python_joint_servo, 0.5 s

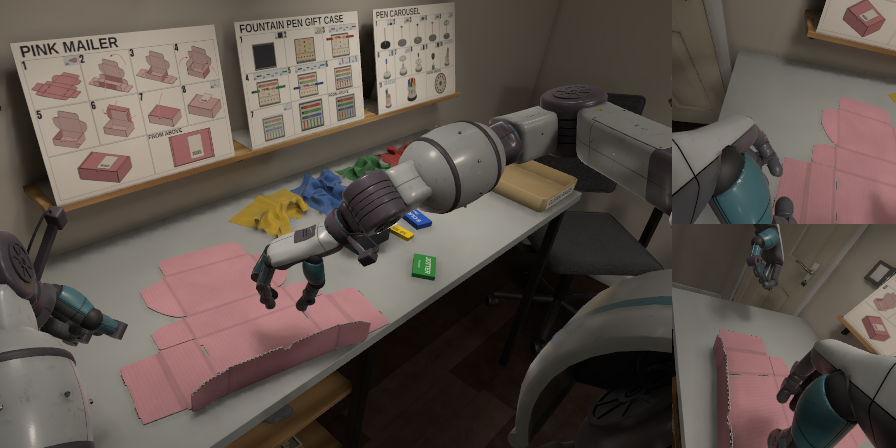R joints 108 42 -102 119 45 -50 52, 654 -3 125, 8 1 -100, 76 65 7, 35, tips 22 30 153, 30 86 155, 6 85 155. L joints 55 40 -12 97 66 -94 53, 724 290 168, -29 -65 -70, -84 -17 51, 16, tips 24 -33 133, 25 -84 135, 9 -54 93. Torso joints 476. Base. Camera 109 525 763, 55 -65 -52, -72 -69 10
right.servo_j([1.881, 0.741, -1.781, 2.068, 0.782, -0.872, 0.905])
right.gripper.move(0.035)
right.move_thumb(0.022, 0.030, 0.153)
right.move_index(0.030, 0.086, 0.155)
right.move_middle(0.006, 0.085, 0.155)
left.servo_j([0.966, 0.698, -0.215, 1.688, 1.158, -1.647, 0.923])
left.gripper.move(0.016)
left.move_thumb(0.024, -0.033, 0.133)
left.move_index(0.025, -0.084, 0.135)
left.move_middle(0.009, -0.054, 0.093)
torso.move(0.476)
base.move(0.000, 0.000, 0.000)

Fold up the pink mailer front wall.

right.servo_j([1.738, 0.603, -1.700, 2.252, 0.432, -1.563, 1.625])
right.move_thumb(0.021, 0.030, 0.153)
left.servo_j([1.057, 0.659, -0.154, 1.405, 1.320, -1.775, 1.066])
left.move_thumb(0.024, -0.032, 0.133)
left.move_index(0.025, -0.084, 0.136)
